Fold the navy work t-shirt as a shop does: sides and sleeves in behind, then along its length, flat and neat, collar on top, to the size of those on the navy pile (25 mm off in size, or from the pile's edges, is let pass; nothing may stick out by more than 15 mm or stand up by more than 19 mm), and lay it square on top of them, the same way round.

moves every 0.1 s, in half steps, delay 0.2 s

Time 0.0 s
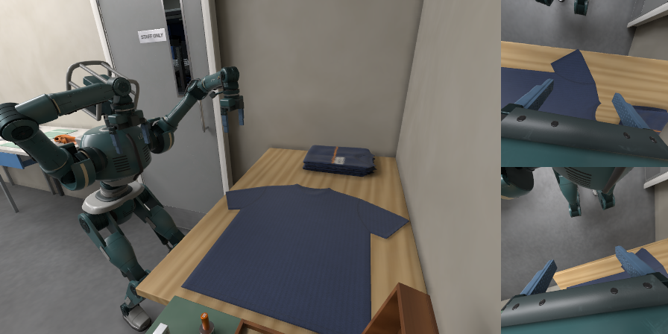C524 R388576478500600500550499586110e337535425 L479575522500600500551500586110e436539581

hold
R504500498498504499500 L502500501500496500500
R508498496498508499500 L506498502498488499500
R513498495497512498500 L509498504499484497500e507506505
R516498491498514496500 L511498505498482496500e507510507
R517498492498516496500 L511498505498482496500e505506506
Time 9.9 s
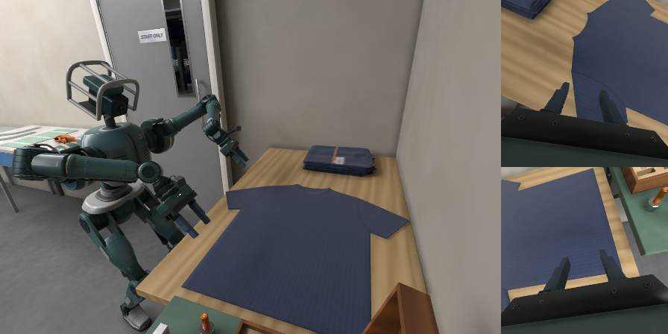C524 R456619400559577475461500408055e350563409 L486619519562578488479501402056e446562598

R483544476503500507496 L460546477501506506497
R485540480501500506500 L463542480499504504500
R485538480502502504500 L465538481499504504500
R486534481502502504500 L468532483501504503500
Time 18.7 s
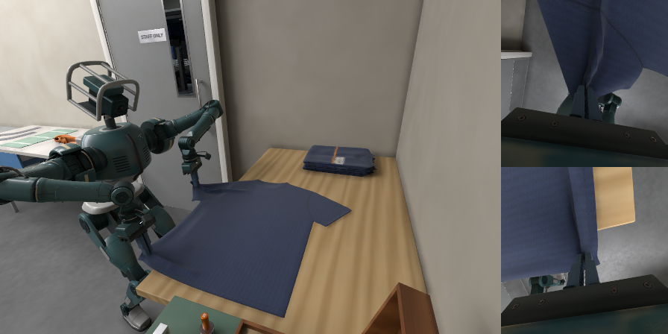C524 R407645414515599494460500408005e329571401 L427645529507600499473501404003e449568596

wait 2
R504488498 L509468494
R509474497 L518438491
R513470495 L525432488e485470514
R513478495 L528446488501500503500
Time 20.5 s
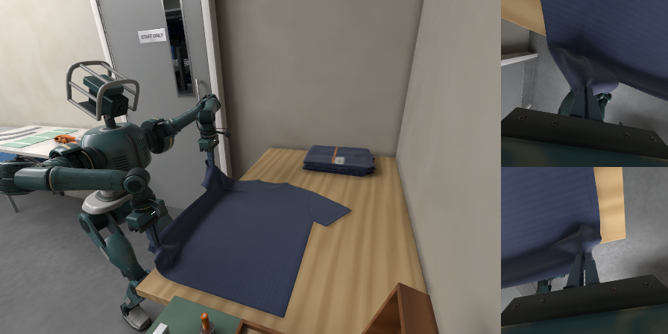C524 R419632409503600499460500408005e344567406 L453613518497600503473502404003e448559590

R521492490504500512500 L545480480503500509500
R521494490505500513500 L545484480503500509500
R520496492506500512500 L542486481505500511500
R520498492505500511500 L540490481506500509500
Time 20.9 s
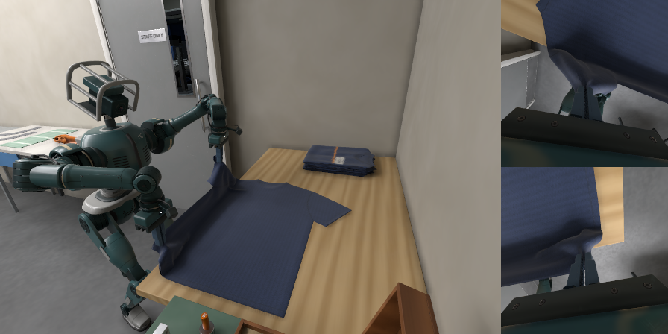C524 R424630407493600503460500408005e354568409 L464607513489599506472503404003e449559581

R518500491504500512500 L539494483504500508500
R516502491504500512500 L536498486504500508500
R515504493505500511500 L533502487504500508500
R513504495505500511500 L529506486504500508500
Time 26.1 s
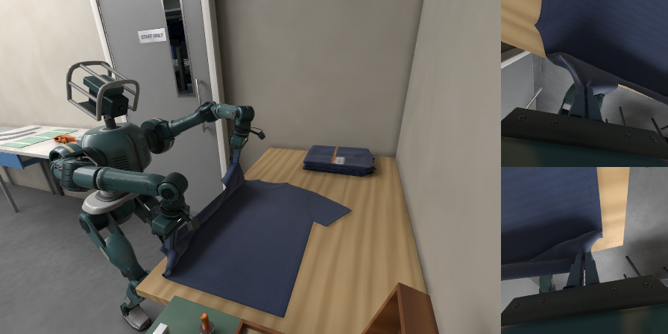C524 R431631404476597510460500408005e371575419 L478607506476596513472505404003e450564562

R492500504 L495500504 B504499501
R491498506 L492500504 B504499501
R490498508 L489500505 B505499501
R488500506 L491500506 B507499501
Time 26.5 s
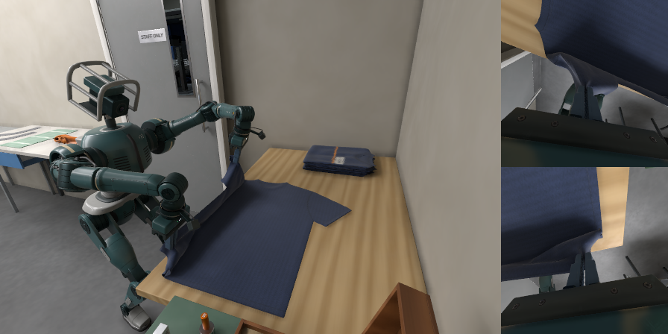C524 R431631404476597510461500408005e371573416 L478607507476596512472505404003e452564563

R487502508 L490498508 B508498502
R484500509500502500500 L487498508 B508498502
R482500509 L485500507500502500500 B508498502
R480498511e481486489 L484500509 B509498502
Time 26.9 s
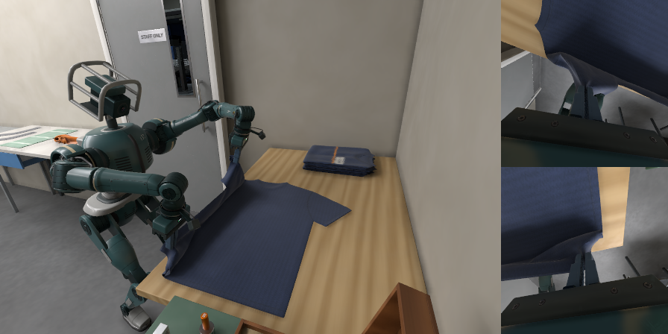C524 R431631404476597510460500408005e370572412 L478607506476596512472506404003e454563564

R482500512e480486491 L485500511 B510497503
R480500511e478488490 L485500511 B511497503
R477500513502502501500 L482500512 B512497503
R478500514 L480500511500502500500 B513497502
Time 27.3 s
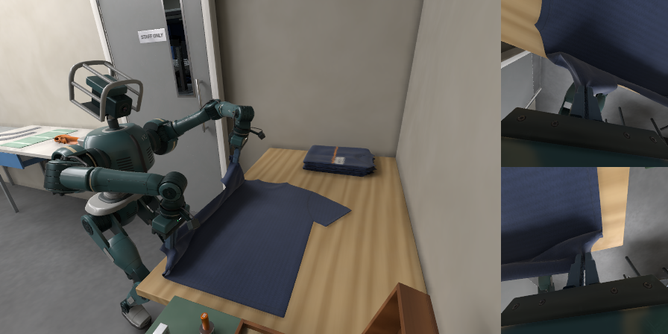C524 R431631404476597510461500408005e370570407 L478607507476596512472505404003e457562566

R477500516500502500500 L479500512 B513497503
R475500515 L479500512 B513497503
R473500515 L478500514 B514497503
R473500515 L478500514502502501500 B515497503
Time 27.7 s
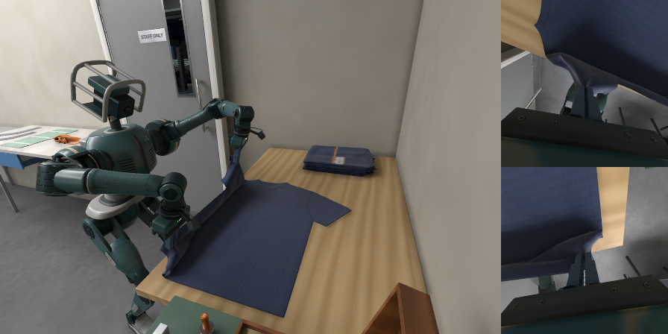C524 R431631404476597510460500408005e369568401 L478607507476596512472505404003e460562568

R471500517500502500500 L478500514e494490520 B515496504
R471500517 L477498516 B515496504
R470498518 L474498516500502500500 B515496504
R470500518502502501500 L474500516 B516497503
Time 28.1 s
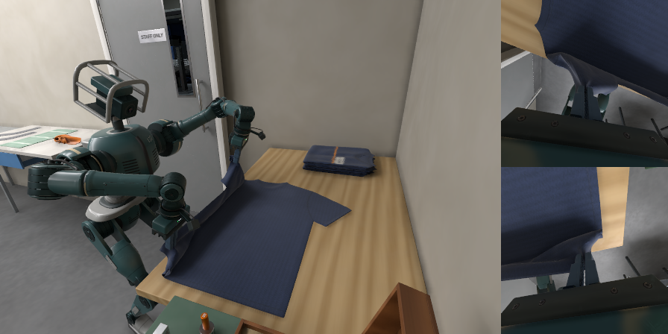C524 R431631404477597510461500408005e370567394 L478607507476596513473506404003e463560569

R470500518 L476500517 B517496504
R470500518500502500500 L474498516 B517496504
R468500519 L474500516499502502500 B517496504
R466500521500502500500 L473500515 B517496504
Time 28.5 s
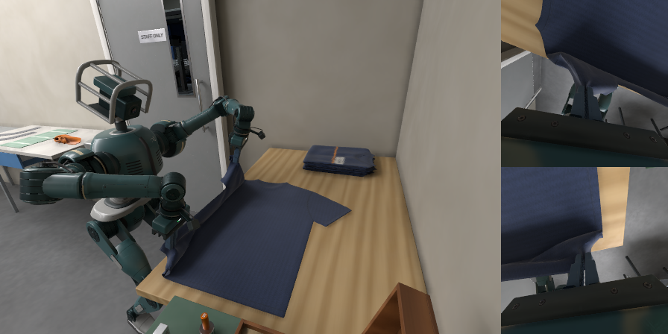C524 R431631404477597510460500408005e371566387 L478607507476596513473506404003e467560571

R468498519 L473500518500502500500 B517496504
R468498519e475492495 L473498518 B518496504
R466500521502502501500e476492496 L473498518500502500500 B518496504
R469500520 L474500516 B518496504
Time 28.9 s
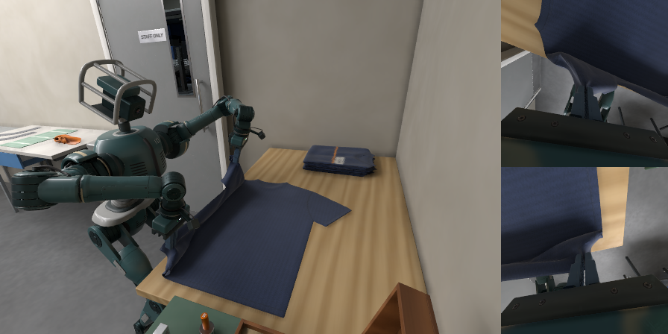C524 R431631404477597510461500408005e372565381 L478607507476596512473506404003e471560572

R468500519500502500500 L474500516 B517496504
R468500519 L473500518500502500500 B517496504
R466500521 L473500518 B517496504
R468500519499502502500 L473500515502502501500 B517496504
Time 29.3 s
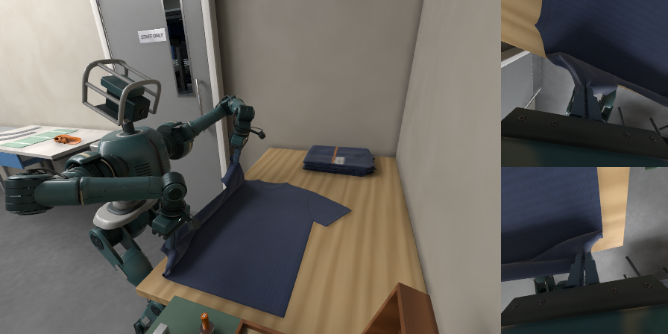C524 R431631404477597510461500408005e374565375 L478607507476596512473505404003e475560573

R469500520 L474500516 B517496504
R470500518502502501500 L474498516 B517496504
R470500518 L474498516499502502500 B517496504
R469500517500502500500 L475500515 B516496504
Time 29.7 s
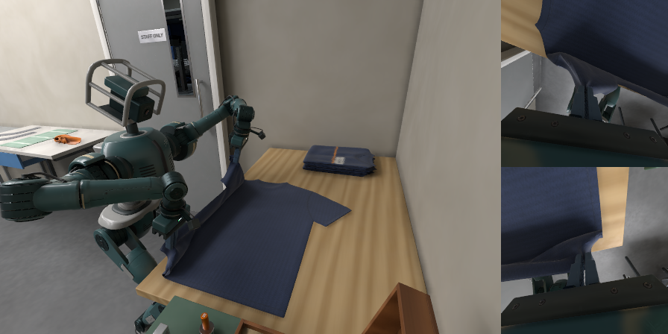C524 R432631404476597510461500408005e377565369 L478607507476596513473506404003e478561574

R470500518 L475500515500502500500 B516496504
R471498517 L475498515 B516496503
R471500517 L477500516 B515496503
R473500515502502501500e483498500 L477500516e489496516 B514497503
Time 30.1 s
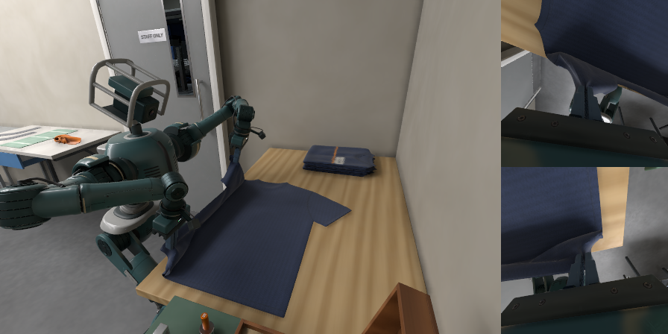C524 R432631404477597510461500408005e379566363 L478607506476596512473505404003e481561574

R474500516 L478498514500502500500 B514497504
R475498515500502500500 L479498512 B514497503
R475500515 L481500514 B513497503
R477500513 L482500512 B512497503
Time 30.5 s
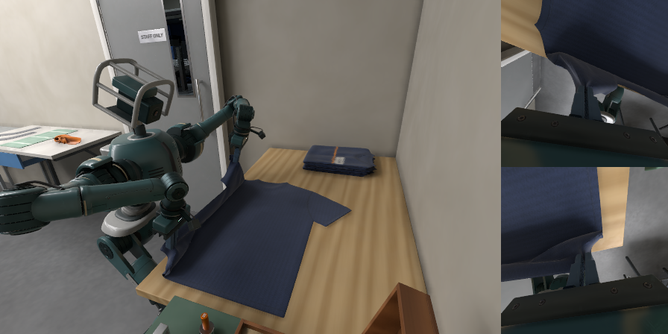C524 R432631404477597511460500408005e382566359 L479607507476596512473506404003e483561574

R478500514 L482500512500502500500 B511497503
R479500512 L483500510 B511497502
R480500511500502500500 L483500510 B511497502
R483500510 L484500509 B510498502
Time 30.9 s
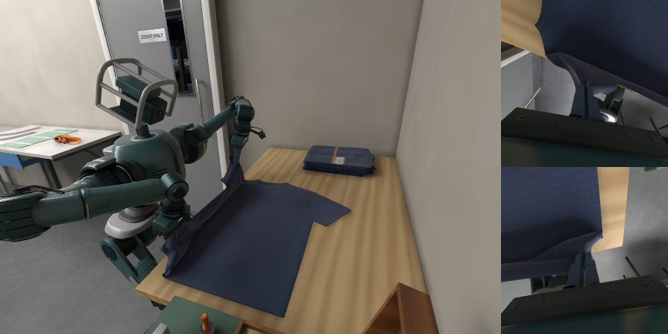C524 R432631404477597510461500408005e384567356 L478607507476596512473505404003e485562575

R484500509 L487500508 B509498502
R484500509 L487498508 B508498502
R484500509 L487498508500502500500 B507498502
R487500508 L488500506 B506499502
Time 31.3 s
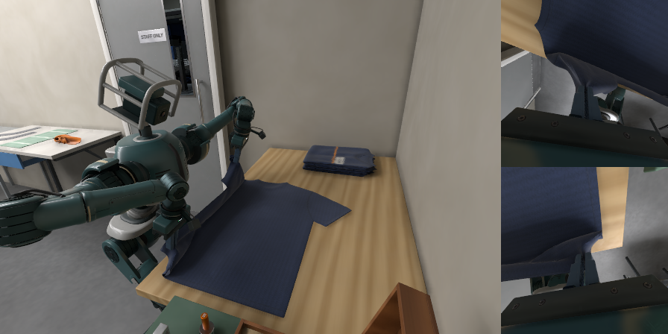C524 R432631404477597510461500408005e386568353 L479607507476596512473506404003e487562575

R490500508 L491500506 B506499501
R491500506 L494500505 B505499501
R493500503500502500500 L495500504 B504499501
R493500503 L495500504 B503499501
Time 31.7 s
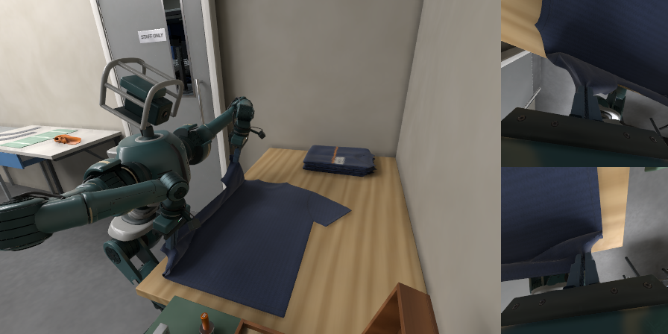C524 R432631404477597510461500408005e387568351 L479607507476596512473506404003e488563575

L496500502 B503499501
R499500502
hold
hold
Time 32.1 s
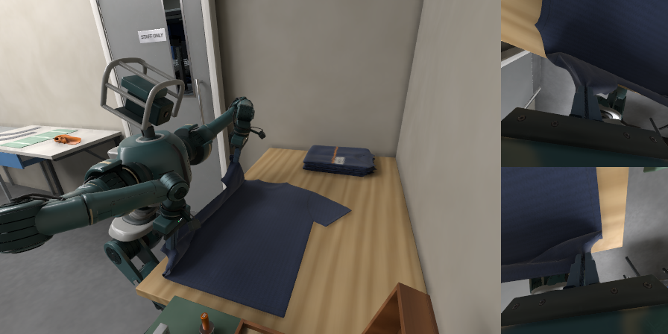C524 R432631404477597510461500408005e388568350 L479607507476596512473506404003e488563575

hold
L500500500
hold
hold
hold
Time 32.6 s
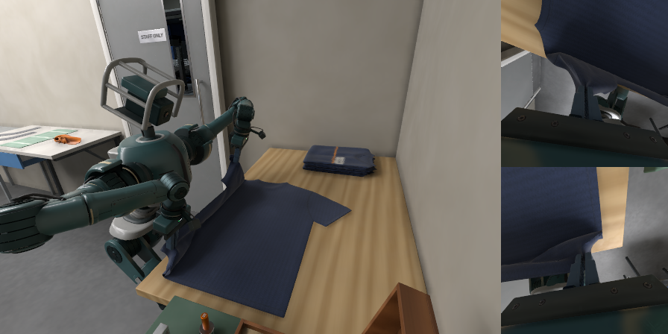C524 R432631404477597510461500408005e388568350 L479607507476596512473506404003e488563575

hold
R497502501501500503500 L504512498501502503500
R496506502501500506500 L509524497501502506500
R500506500503500507500 L515524496503502507500
R506504499504500508500 L519514494503500507500
R508504496504500508500 L521510490504500505500
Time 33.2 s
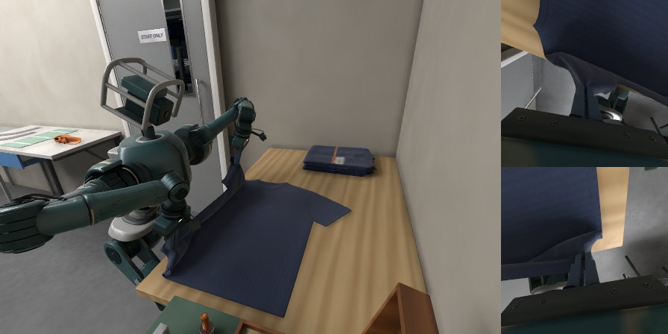C524 R432632404474596511461500408005e389568350 L480610506474596513472505404003e490564574

R509506497503500509500 L525510488503500507500
R511506495503500509500 L527512489504500508500
R511506495503500509500 L527514489505500511500
R511506495505500511500 L528518488505500511500
